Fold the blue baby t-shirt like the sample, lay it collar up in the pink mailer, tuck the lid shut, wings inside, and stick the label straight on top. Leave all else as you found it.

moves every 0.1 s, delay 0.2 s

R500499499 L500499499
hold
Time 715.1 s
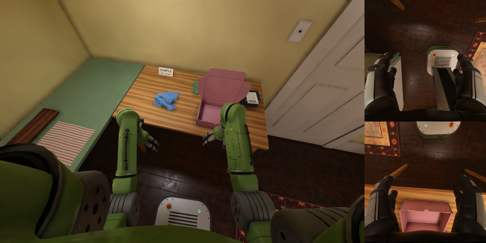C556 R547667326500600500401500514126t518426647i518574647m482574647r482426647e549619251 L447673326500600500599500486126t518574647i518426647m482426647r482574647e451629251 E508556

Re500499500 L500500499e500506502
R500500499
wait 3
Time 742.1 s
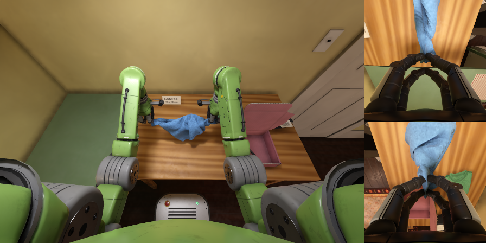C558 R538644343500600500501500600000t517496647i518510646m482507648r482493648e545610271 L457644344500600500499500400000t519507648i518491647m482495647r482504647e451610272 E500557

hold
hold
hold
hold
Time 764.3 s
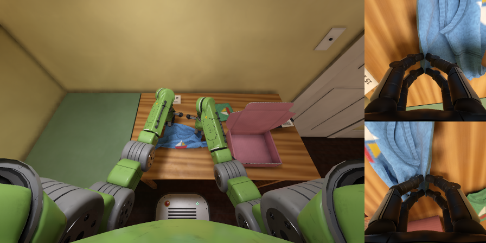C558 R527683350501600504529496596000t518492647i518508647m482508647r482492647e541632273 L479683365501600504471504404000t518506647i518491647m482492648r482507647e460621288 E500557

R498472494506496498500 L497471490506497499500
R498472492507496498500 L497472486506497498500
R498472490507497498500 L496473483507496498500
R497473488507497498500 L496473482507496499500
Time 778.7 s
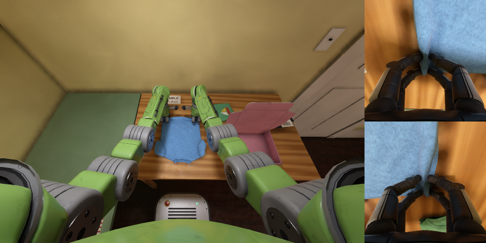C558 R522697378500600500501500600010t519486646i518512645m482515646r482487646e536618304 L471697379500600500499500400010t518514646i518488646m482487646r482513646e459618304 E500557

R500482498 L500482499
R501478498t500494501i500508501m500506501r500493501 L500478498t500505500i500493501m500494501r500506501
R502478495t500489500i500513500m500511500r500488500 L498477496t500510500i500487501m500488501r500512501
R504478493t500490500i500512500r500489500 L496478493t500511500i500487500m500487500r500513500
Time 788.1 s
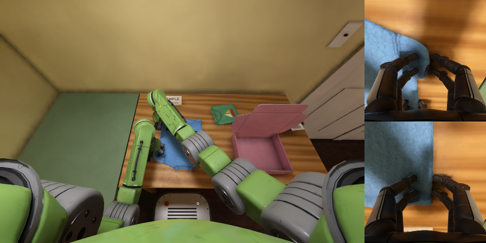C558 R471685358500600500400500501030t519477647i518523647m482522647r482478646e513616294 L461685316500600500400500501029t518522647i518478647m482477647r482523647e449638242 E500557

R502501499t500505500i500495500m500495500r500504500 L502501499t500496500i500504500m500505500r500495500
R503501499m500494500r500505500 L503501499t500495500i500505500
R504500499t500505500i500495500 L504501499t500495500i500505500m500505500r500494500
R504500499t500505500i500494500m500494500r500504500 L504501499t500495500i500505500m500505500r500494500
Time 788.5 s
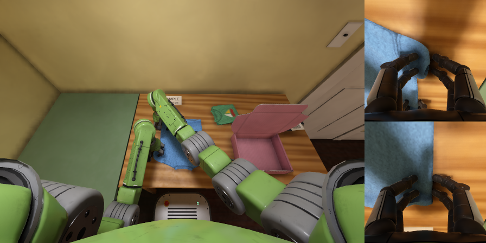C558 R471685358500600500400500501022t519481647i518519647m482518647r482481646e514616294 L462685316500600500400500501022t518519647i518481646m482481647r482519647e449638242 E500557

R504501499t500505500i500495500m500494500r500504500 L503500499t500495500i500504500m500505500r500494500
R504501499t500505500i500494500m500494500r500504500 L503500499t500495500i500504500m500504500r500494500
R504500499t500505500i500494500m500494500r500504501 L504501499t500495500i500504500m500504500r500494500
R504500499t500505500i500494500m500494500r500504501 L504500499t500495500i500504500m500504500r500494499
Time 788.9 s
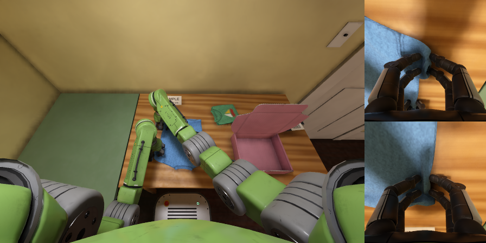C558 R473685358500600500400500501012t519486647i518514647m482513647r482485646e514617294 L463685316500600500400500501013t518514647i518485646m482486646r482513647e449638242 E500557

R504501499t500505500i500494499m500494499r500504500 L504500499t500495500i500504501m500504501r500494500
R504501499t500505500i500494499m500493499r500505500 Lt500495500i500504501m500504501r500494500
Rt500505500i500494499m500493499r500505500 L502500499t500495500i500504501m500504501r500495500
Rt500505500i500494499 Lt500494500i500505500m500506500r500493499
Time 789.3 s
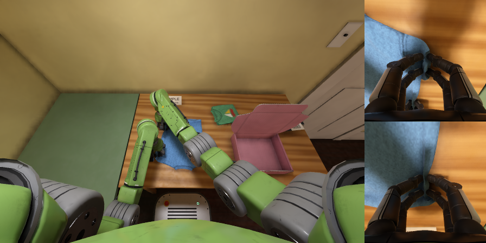C558 R474685358500600500400500501002t519491647i518510647m482508647r482490646e515618293 L464685316500600500400500501003t518509647i518490647m482490647r482509648e449638242 E500557

Ri500493499m500493499r500506500 Lt500493499i500506499m500507499r500492498
Rt500501499i500497498m500497498r500507499 Lt500497499i500507499m500508499r500496498
Rt500504498i500494497m500494497r500504498 Lt500490496i500512495m500513495r500486494
Rt500515493i500479490m500478489r500519490 Lt500479489i500528485m500528484r500470483
Rt500525486i500465479m500464477r500532479 Lt500470481i500539473m500539472r500457470
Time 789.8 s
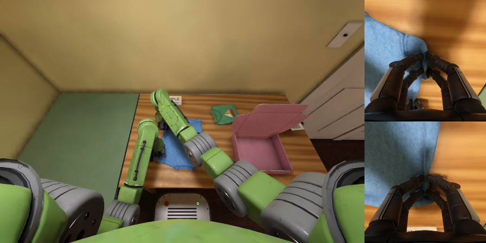C558 R474685358500600500400500501001t519493647i518509648m482508648r482492647e515618294 L465685316500600500400500501000t518507648i518491648m482492648r482509649e449638243 E500557

Rt500531480i500457469m500456467r500541470 L500502499t500468478i500542469m500542468r500455466
Rm500457468 Lt500468479m500541469r500455467
Rr500540471 Li500542470
hold
Ri500458470
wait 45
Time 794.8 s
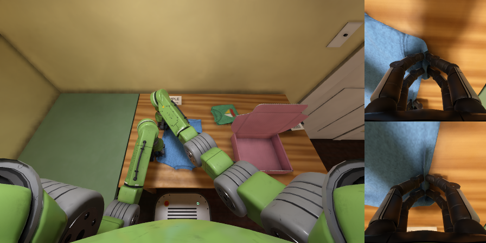C558 R474685358500600500400500501000t519493647i518507646m482507648r482492647e515618294 L465685316500600500400500501000t518506648i518491647m482493648r482509648e449638243 E500557

hold
hold
hold
hold
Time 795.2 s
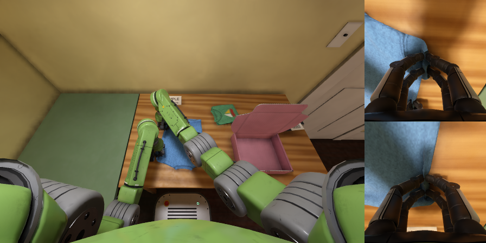C558 R474685358500600500400500501000t519493647i518506646m482507648r482492647e515618293 L465685316500600500400500501000t518506648i518491647m482493648r482509648e449638243 E500557

Ri500461472
hold
hold
hold
R500500498500500501500 L500499499
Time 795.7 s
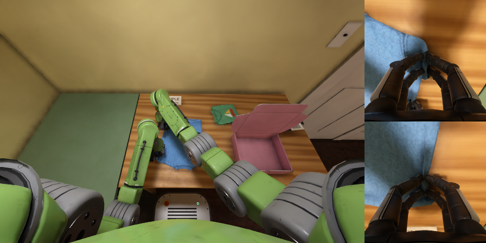C558 R474685358500600500400500501000t519492647i518505646m482507648r482492647e515618294 L464685316500600500400500501000t518506648i518491647m482493648r482509648e449638243 E500557

R501498498500500502500 L501495499500500499500
R502495499500500502500 L502490499
R503492499500500503500 L504487499500500499500
R503491499500500503500 L505487499500500499500
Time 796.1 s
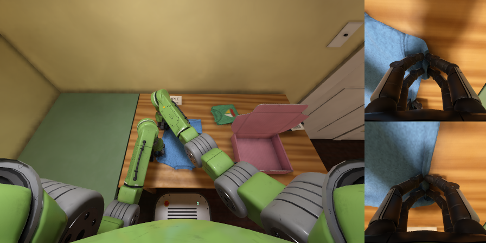C558 R474684358498600500400498501000t519492647i518505646m482507648r482492647e517618292 L465683316501600500400501501000t518506648i518491647m482493648r482509648e449637242 E500557

R503492499500500503500 L506487499500500498500
R503493499500500503500 L506488499
R504494499500500503500 L507489500500500499500
R505495500500500503500 L510490500500500498500
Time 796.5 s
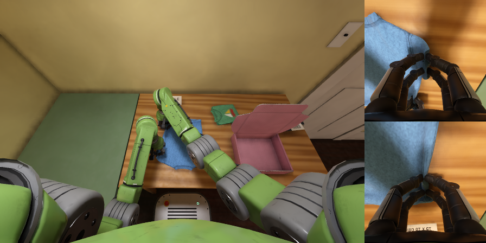C558 R475681358493600500400493501000t519492648i518505646m482507648r482492647e519620291 L467678316503600500400503501000t518506648i518491647m482493648r482509648e449635243 E500557

R506495499500500503500 L511490499500500498500
R506495499500500503500 L512492499
R506496499500500503500 L512493499500500499500
R507496500500500503500 L513494499500500498500
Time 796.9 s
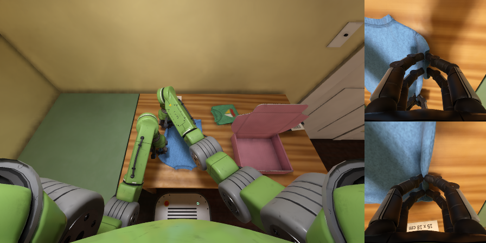C558 R477679358489599500401489501000t519493648i518505646m482507648r482492647e521621290 L471674316505600500400505501000t518506648i518491647m482493648r482509648e450633244 E500557

R507497499500500503500 L513495499500500498500
R506498499500500503500 L513495499500500498500
R507498499500500503500 L513496499500500498500
R507498499500500503500 L514498499
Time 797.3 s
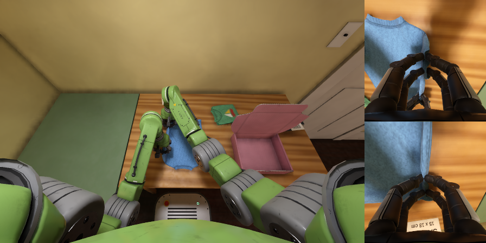C558 R480678358485599500401485501000t519492648i518505646m482507648r482492647e524622289 L477671316508600500400508501000t518506648i518491647m482493648r482508648e450631246 E500557

R507499499500500503500 L515499499500500498500
R507500499500501503500e504501499 L514501500e502505504
R507501499500501503500e506502497 L513502499500500498500
R506501499500500503500e506503498 L513502499
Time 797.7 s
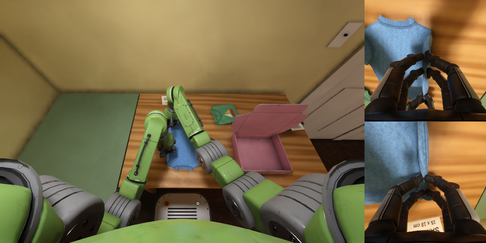C558 R482678358480598500402480501000t519492648i518505646m482507648r482492646e527624288 L483671316510600500400510501000t518506648i518491647m482493648r482508648e451632247 E500557

R506501499500500503500e505504498 L513503499500500498500
R506501500500500503500 L512505499
R506502499500500503500 L512505499501500498500
R506503499500500503500 L511507499
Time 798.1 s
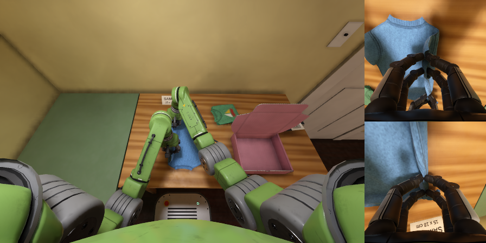C558 R485678358476597500403476502000t520492648i518505646m482507648r482492646e529625287 L488672316512599499401512501000t518506648i518491647m482493648r482508648e451633249 E500557

R505503499501500503500 L510509499500500498500
R505504499501500503500 L509509499
R504505499500500503500 L507510499500500498500
R503505499500500503500 L505511499
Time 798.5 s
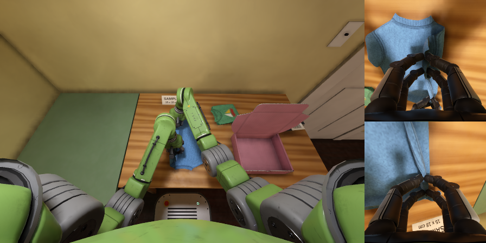C558 R487679358471596501404471501000t520492648i518505646m482507648r482492646e532627285 L493676316514599500401514501000t518506648i518491647m482493648r482508648e452634249 E500557

R502505499500500504500 L504511500501500498500
R502504499500500503500 L503510499501500498500
R502503499500500502500 L502508499
L501504499500500499500
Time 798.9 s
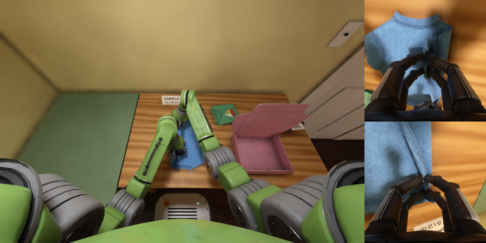C558 R488682358467594501406467502000t520492648i518505646m482507648r482492646e534628284 L495680316517599500401517501000t518506648i518491647m482493648r482508648e451636248 E500557

hold
hold
hold
hold
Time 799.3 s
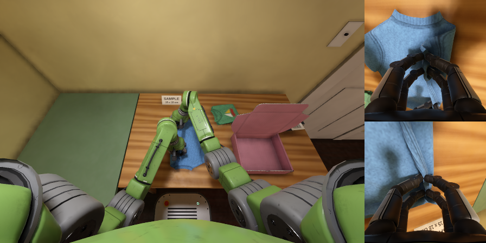C558 R488682358466594501406466502000t521492648i518505646m482507648r482492646e534628284 L495682316518598500402518501000t518506648i518491647m482493648r482508648e451637248 E500557

R499500500 L500500499
L499500499
hold
L500500499
hold
Ri500463473
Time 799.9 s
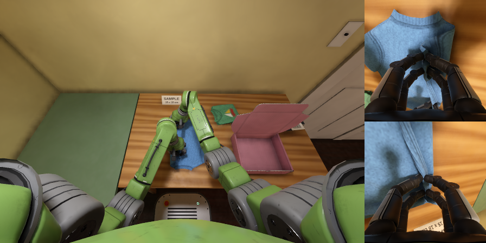C558 R488682358466594501406466502000t521492648i518504645m482507648r482492646e534628284 L495682316518598500402518501000t518506648i518491647m482493648r482508648e451637248 E500557

hold
hold
Rt497533479
hold
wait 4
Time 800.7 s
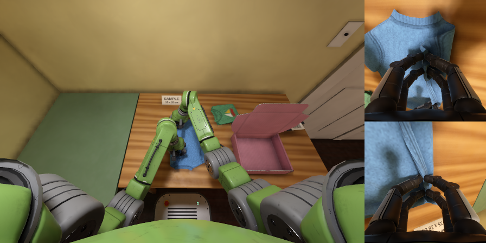C558 R488682358466594501406466502000t518491648i518504645m482507648r482492646e534628284 L495682316518598500402518501000t518506648i518491647m482493648r482508648e451637248 E500557

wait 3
R501499499 L499501499
R502500499t500527483i500470480m500464475r500533478 L498502499t500475484i500535477m500535476r500462474
Rt500509493i500491494m500486490r500512492 Lt500493493i500514490m500513490r500485489
R501500499t500490498i500513501m500509498r500491499 Lt500512498i500492498m500491498r500508497
Rt500486499i500519502m500516499r500485500 Lt500516499i500486499m500485499r500515498
Rt500485500i500522503m500518500r500482502 Lt500518501i500483501m500483501r500517500
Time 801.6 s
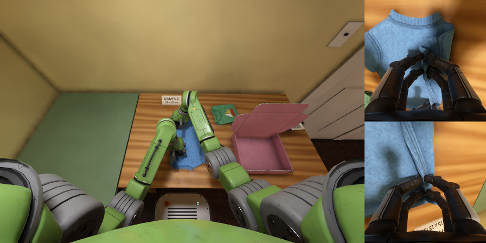C558 R488682358466594501406466502000t518491647i518504644m482508647r482492646e534628284 L494683316518598500402518501000t518507646i518491646m482491647r482508647e451637248 E500557

Rt500491501i500513502m500512501r500488502 Lt500510501i500489502m500488501r500512501
Rt500498500i500504500m500504500r500496501 Lt500503501i500496501m500496501r500504501
hold
Rt500503499i500495499m500496499r500504499 Lt500498500i500504499m500505499r500497500
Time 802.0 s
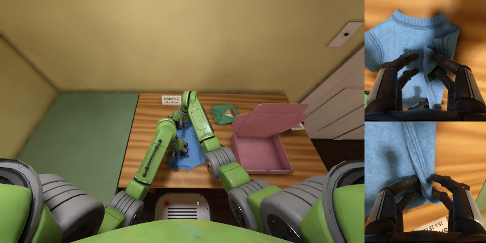C558 R488682358466594501406466502032t518476647i518524647m482524646r482476647e534628284 L494683316518598500402518501031t518524647i518476647m482476647r482524646e451637248 E500557

Rt500506498i500490497m500491497r500509497 Lt500494498i500510497m500511497r500491498
Ri500491498m500492498 Lt500493498i500510497m500511497r500491497
Ri500495499r500505499 Lt500496499i500506499m500506499r500494499
Rt500501501i500500501m500500501 Li500501500m500501500r500499500
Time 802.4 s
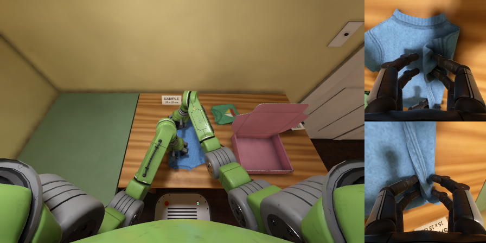C558 R488682358466594501406466502018t518482645i518516644m482516644r482484644e534628284 L494683316518598500402518501017t518518645i518485644m482485644r482516644e451637248 E500557

Rr500499501 Lt500500501i500499501m500498501r500501501
Rt500499501i500502501m500502501r500498501 Li500498501r500502501
Rm500501501r500499501 Lt500501501m500498501
Rr500499501 Li500499501
Rm500501501 Li500499501
hold
Rr500499500 Lr500501501
R502497499m500501500 L501497499m500499501
R504495499500500499500i500501500 L502493499
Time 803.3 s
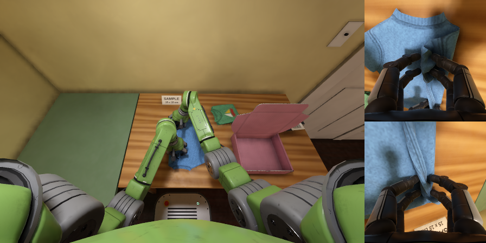C558 R488682358466594501406466502020t518481646i518517646m482518646r482482646e534628284 L494683316518598500402518501019t518518646i518483646m482484646r482517646e451637248 E500557

R506492499500500498500 L503490499
R506490499500500498500 L504487499
R506488499500500497500t500496501i500505501m500504501r500495501 L503486499t500502500i500496500m500496500r500503500
R505487499500500496500i500505501 L501486499t500505500i500494500m500494500r500505500
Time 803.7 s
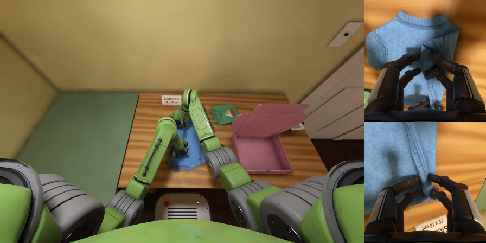C558 R490679358468595501405468502021t518481646i518518646m482519646r482482646e534628284 L495679316518598500402518501019t518518646i518483646m482483647r482518646e452636248 E500557

R504487499500500495500 L500486500
R503486499500499494500m500502500 L500485500
R502486499500499494500 L500486499
R501486499500500494500 L500486499
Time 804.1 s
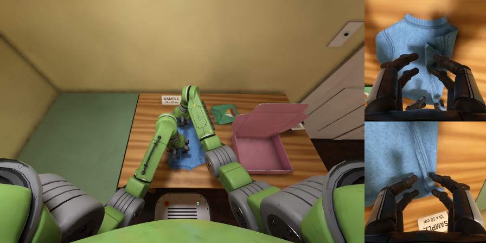C558 R493673358476597501403476501029t518477647i518522647m482523647r482477647e533625285 L496672316518598500402518501030t518523646i518477646m482477647r482522647e452633250 E500557

R501487499500500495500 L501489499
R501490499499500496500 L501492499
hold
R500499499500500499500 L500498499
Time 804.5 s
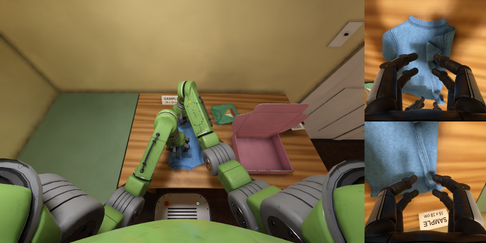C558 R493669358482598500402482501029t518477647i518523647m482523647r482477647e531622287 L496668316518598500402518501030t518523646i518477646m482477647r482523647e453631250 E500557

hold
R500499499
Rt500498500i500503500m500502500r500498500
R499499501t500492500i500508500m500507500r500492500 L498499499
R497499502500500499500t500487500i500513500m500513500r500487500 L495499499
